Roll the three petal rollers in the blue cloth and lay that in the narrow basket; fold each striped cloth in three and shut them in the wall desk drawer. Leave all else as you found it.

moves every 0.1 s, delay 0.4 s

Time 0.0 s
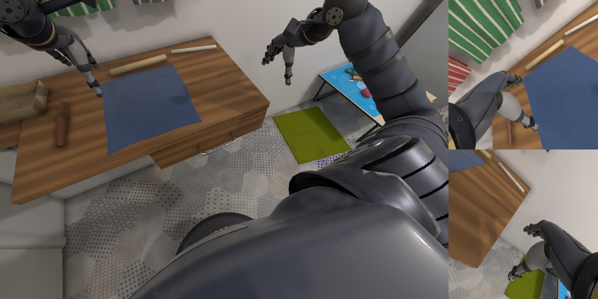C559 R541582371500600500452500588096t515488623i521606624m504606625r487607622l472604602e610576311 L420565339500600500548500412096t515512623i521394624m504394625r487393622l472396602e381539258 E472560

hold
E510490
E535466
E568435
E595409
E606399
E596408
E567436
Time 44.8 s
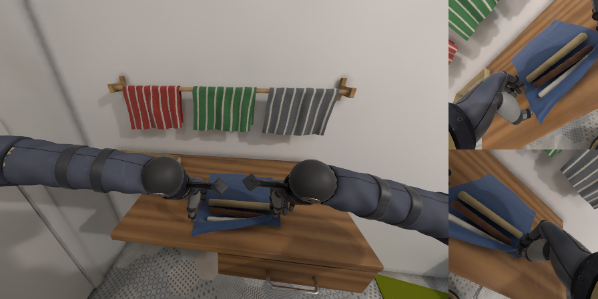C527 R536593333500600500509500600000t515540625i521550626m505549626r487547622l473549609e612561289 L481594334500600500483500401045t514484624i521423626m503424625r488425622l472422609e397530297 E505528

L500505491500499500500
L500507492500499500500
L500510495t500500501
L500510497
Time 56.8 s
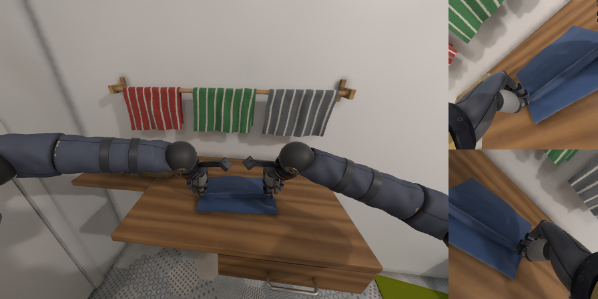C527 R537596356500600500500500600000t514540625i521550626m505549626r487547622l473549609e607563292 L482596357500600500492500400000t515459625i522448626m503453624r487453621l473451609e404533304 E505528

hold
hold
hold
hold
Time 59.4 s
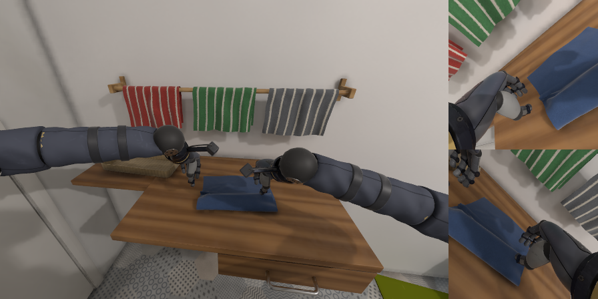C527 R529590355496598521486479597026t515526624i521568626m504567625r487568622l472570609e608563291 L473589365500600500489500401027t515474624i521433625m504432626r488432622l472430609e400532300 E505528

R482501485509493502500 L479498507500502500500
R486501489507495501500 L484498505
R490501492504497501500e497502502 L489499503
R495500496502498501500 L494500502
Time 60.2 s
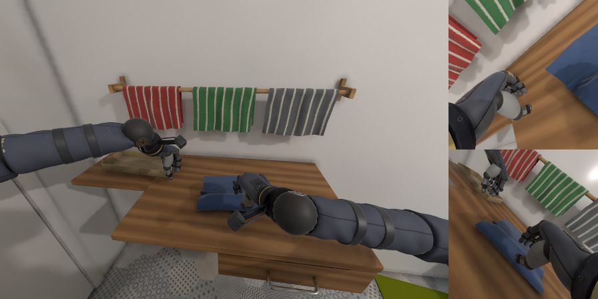C527 R512590343485589544470454584026t515526624i521568626m504567625r487568622l472570609e607570291 L454587371500600500483500401027t515474624i521433625m504432626r488432622l472430609e389536293 E505528

Rt527513498i501521500m500512503r500505501
Rt546533486i503550491m500542503r498527502l497509500
Rt545550469i504560480m500570487r496555493l493526495
Rt520557458i504548474m501565476r496564478l490541485
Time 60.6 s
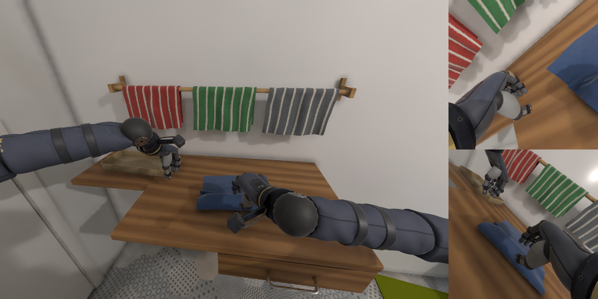C527 R512589343484588544470453583026t515527624i521568626m504568625r487568622l472570609e608570291 L454587371500600500483500401027t515474624i521433625m504432626r488432622l472430609e389536293 E505528

Rt494547462i502525481m501537479r498542478l492537481
Rt491525479r499518486l496522485
Rt492510491i501505495m500506493r499508492
Rt494503499l499506494
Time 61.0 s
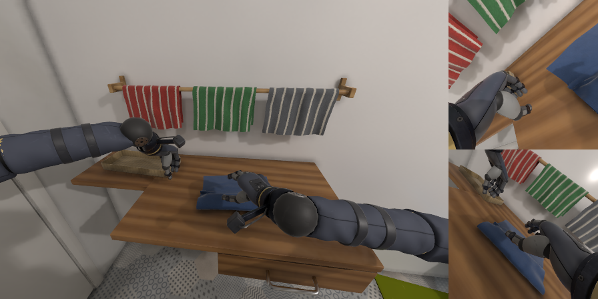C527 R512589343484588544470453583044t568567603i525626613m504626623r484611621l467589607e608570291 L454587371500600500483500401027t515474624i521433625m504432626r488432622l472430609e389536293 E505528

R500502500t495502501r500503496
R499505500t495503499
R499510499t495502500l500501498
R498513499t499500500l500501498
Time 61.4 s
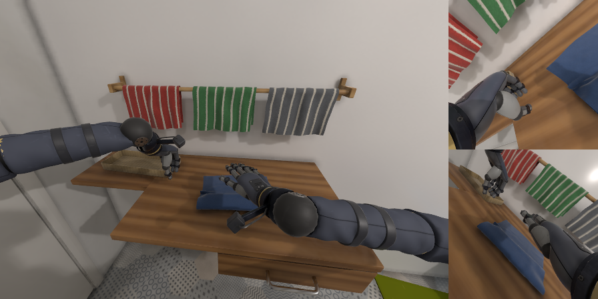C527 R512589343484588544470453583030t559602574i527643597m504652603r482644599l461620588e608570291 L454587371500600500483500401027t515474624i521433625m504432626r488432622l472430609e389536293 E505528

R498516499t499500501l500500499
R498516499t502499500l500500501
R498516499
R498516499
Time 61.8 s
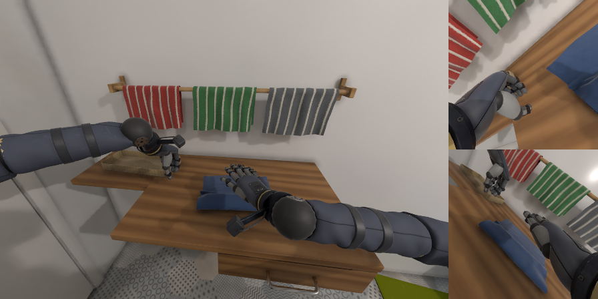C527 R512593343484588544470453583028t554605574i527644597m504653602r483645597l460623585e607572291 L454587371500600500483500401027t515474624i521433625m504432626r488432622l472430609e389536293 E505528

R499516499e499507498
R499515499l500500499
R499516499l500501499
R498516499l500500499
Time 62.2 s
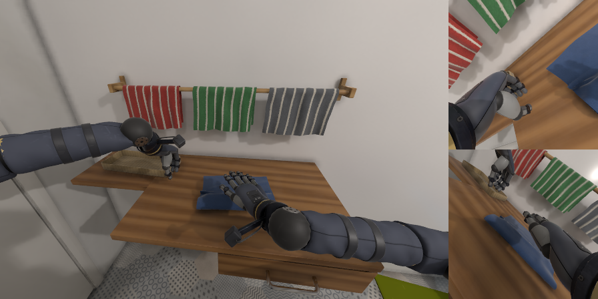C527 R511600342484588544470453583029t555604574i527644597m504653602r483645597l460623585e607577290 L454587371500600500483500401027t515474624i521433625m504432626r488432622l472430609e389536293 E505528

R499515500l500499501
R500514500
R500512499
R500508499
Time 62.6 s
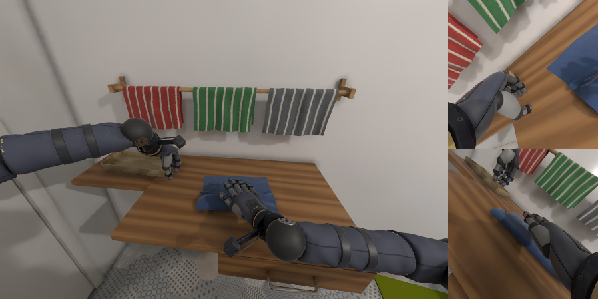C527 R510607342484588544470453583029t556604574i527644597m504653602r483645597l460624584e606580290 L454587371500600500483500401027t515474624i521433625m504432626r488432622l472430609e389537293 E505528

R500505500
hold
hold
hold
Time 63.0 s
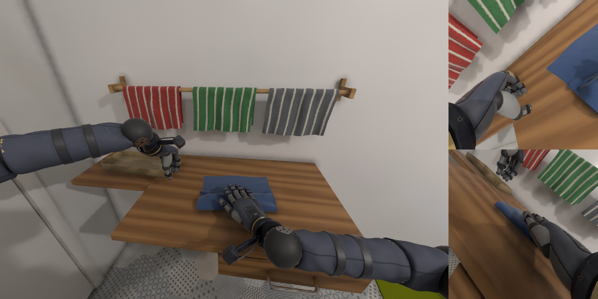C527 R510613342484588544470453583029t556604574i527644597m504653602r483645597l460623585e606584288 L454587371500600500483500401027t515474624i521433625m504432626r488432622l472430609e389537293 E505528

R500501500
R500503500
R500505500
R500504500
R500502500
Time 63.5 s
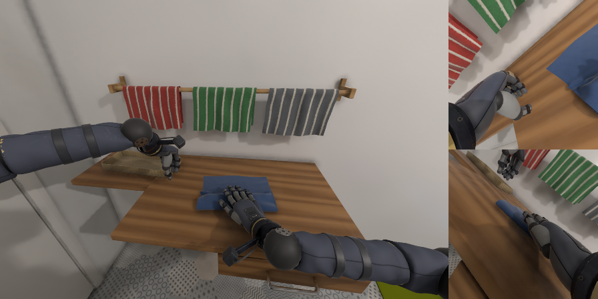C527 R510613342484588544470453583029t556604574i527644597m504653602r483645597l460623586e606585288 L454587371500600500483500401027t515474624i521433625m504432626r488432622l472430609e389537293 E505528

hold
hold
R500502500e500498501
R500504501
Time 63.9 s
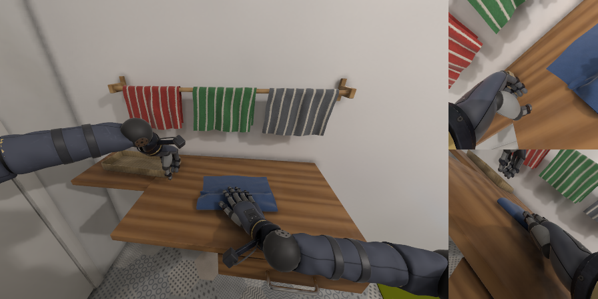C527 R510615342484588544470453583029t556604574i527644597m504653602r483645597l460622586e606586288 L454587371500600500483500401027t515474624i521433625m504432626r488432622l472430609e389537293 E505528

R500503503
R500502504i500499501
R500501506i500498502
R500501508
R500501509i500498502
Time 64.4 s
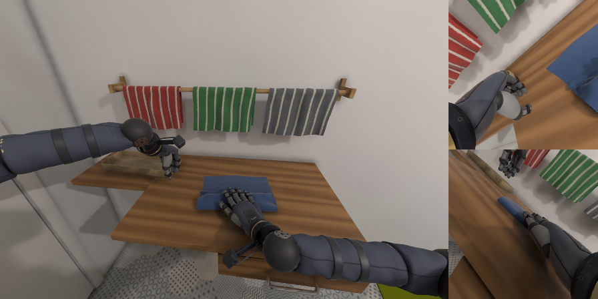C527 R510616342484588544470453583030t556604574i527645595m504653602r483645597l460623585e606585288 L454587371500600500483500401027t515474624i521433625m504432626r488432622l472430609e389537293 E505528

R500500509
R500500509i499498502
R501500510
R500500509
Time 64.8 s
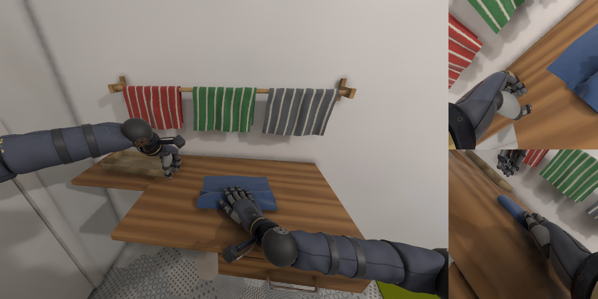C527 R510616345484588544470453583030t556604574i527644596m504653602r483645597l460623585e606585288 L454587371500600500483500401027t515474624i521433625m504432626r488432622l472430609e389537293 E505528

R500499509i500501500
R500500509
R501503509i501500500e498496503
R500500510
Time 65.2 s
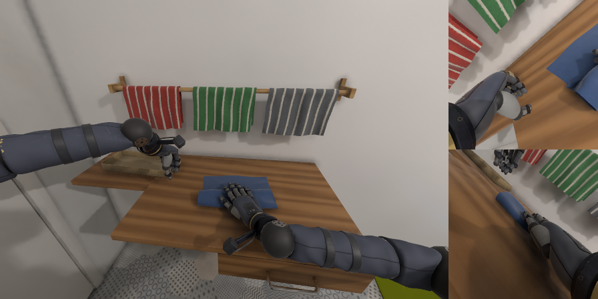C527 R510616350484588544470453583029t556604574i526642598m504653602r483645597l460623585e605585289 L454587371500600500483500401027t515474624i521433625m504432626r488432622l472430609e389537293 E505528

R500501509i500500499
R500500507
R500500505t500500501
R500500504
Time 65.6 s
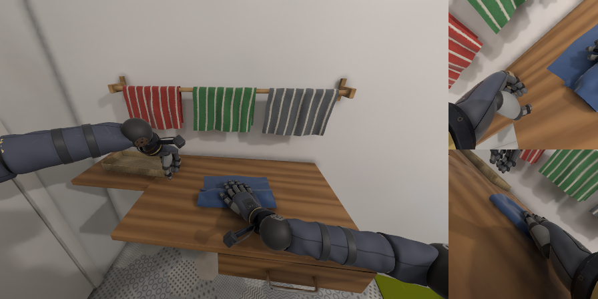C527 R510616353484588544470453583029t556604574i527643598m504653602r483645597l460623585e604584290 L454587371500600500483500401027t515474624i521433625m504432626r488432622l472430609e389537293 E505528

hold
hold
Rt501499501
hold
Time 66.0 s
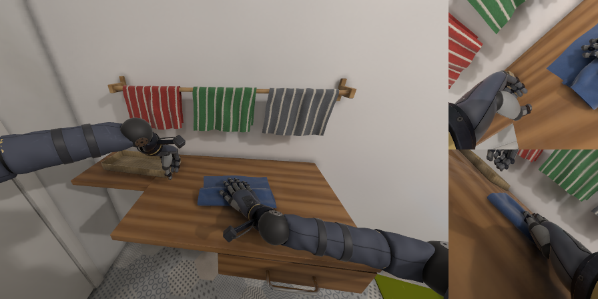C527 R510616356484588544470453583029t556604574i527643597m504653602r483645597l460623585e603583291 L454587371500600500483500401027t515474624i521433625m504432626r488432622l472430609e389537293 E505528

R500502500
R500505500t500499501
R501505502t499500500 L500500500
R501504505
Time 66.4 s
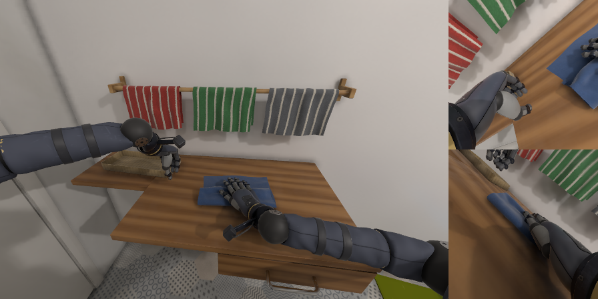C527 R510616356484588544470453583029t556604574i527643597m504653602r483645597l460623585e603583291 L454587371500600500483500401027t515474624i521433625m504432626r488432622l472430609e389537293 E505528

R500504508t501499502
R500501511
R500501511
R500501511
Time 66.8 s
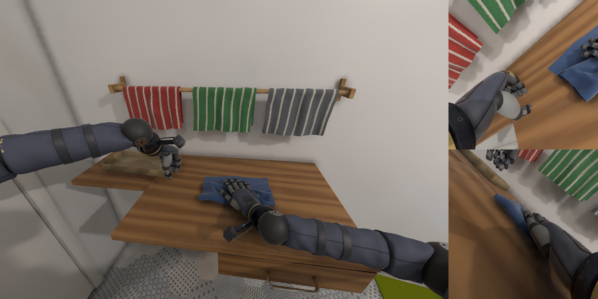C527 R510617357483588544469453583029t555604573i527644596m504653602r483645597l460623585e603584291 L454587371500600500483500401027t515474624i521433625m504432626r488432622l472430609e389537293 E505528

R500501511t500499502
R500502511t500499501
R500502511e497496504
R500502511
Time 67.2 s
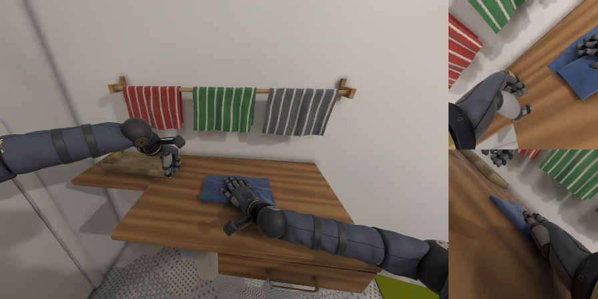C527 R510616361483588544470453583029t557604573i526644595m504653602r483645597l460623585e602584291 L454587371500600500483500401027t515474624i521433625m504432626r488432622l472430609e389537293 E505528

R500503511t500500501
R500503511t499500501
R500503511
R500503511
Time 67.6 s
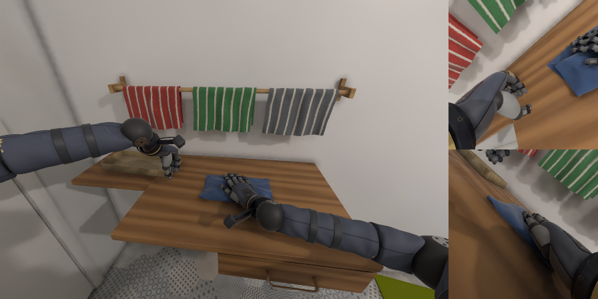C527 R510616366483588544470453583030t557604574i526643596m504653602r483645597l460623585e601582293 L454587371500600500483500401027t515474624i521433625m504432626r488432622l472430609e389536293 E505528

R500502509t499500501
R500502507
R500502504
R500502502t500500501
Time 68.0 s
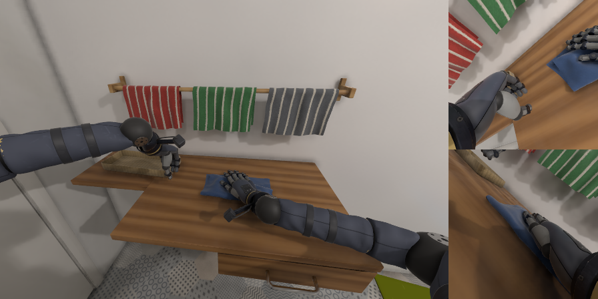C527 R510616371483588544470453583029t556604574i526644596m504653602r483645597l460623585e599581294 L454587371500600500483500401027t515474624i521433625m504432626r488432622l472430609e389536293 E505528

Rt501499500
Rt499500500
Rt496501500
Rt494502501i501500501
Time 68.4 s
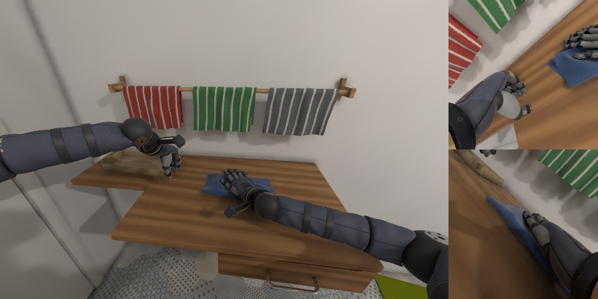C527 R510616373483588544470453583029t556604575i526644596m504653602r483645597l460623585e598581295 L454587371500600500483500401027t515474624i521433625m504432626r488432622l472430609e389536293 E505528

Rt497501501
Ri501499502
hold
Rt501499500i500497503
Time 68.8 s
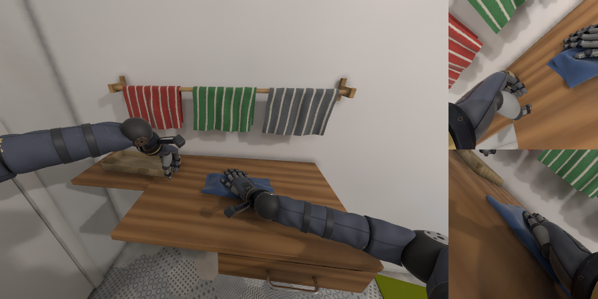C527 R510616373483588544470453583029t554604574i526644596m504653602r483645597l460623585e598581295 L454587371500600500483500401027t515474624i521433625m504432626r488432622l472430609e389536293 E505528

hold
Rt503498500i500497503
Ri500498502
hold
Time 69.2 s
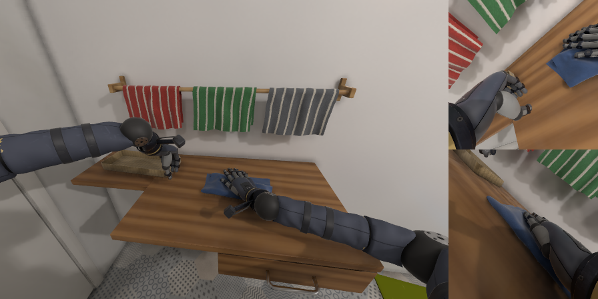C527 R510616373483588544470453583029t553605575i527646595m504653602r483645597l460623585e598581295 L454587371500600500483500401027t515474624i521433625m504432626r488432622l472430609e389536293 E505528

hold
Rt500501500
Rt499501500
Rt500501500
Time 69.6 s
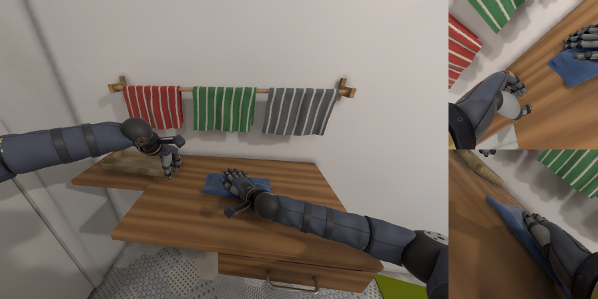C527 R510616373483588544470453583030t556603574i527643597m504653602r483645597l460623585e598581295 L454587371500600500483500401027t515474624i521433625m504432626r488432622l472430609e389536293 E505528

R499499500
R499493499
R500485497t499500500
R502478495i500501500e505485501
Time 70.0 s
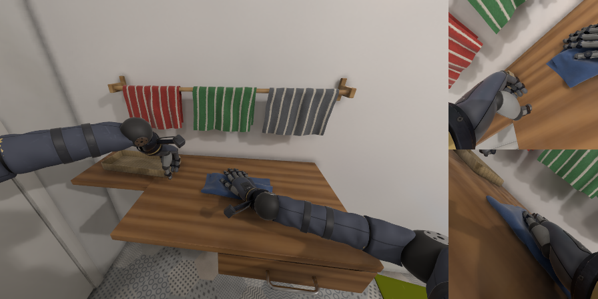C527 R510616373484588544470453583029t556604574i527643597m504653602r483645597l460623585e598581295 L454587371500600500483500401027t515474624i521433625m504432626r488432622l472430609e389536293 E505528

R504478490i500501499
R507484482
R510492477
R511495475i500499500
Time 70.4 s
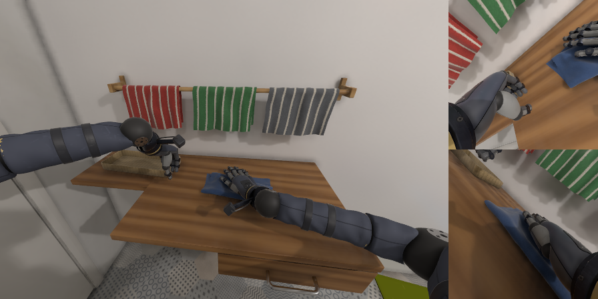C528 R510612372484588544470453583029t556604574i527642598m504653602r483645597l460623585e599580295 L454587371500600500483500401027t515474624i521433625m504432626r488432622l472430609e389536293 E505528

R511497474i500503496
R511497474
R511497475e515496488
R511497475e515494488
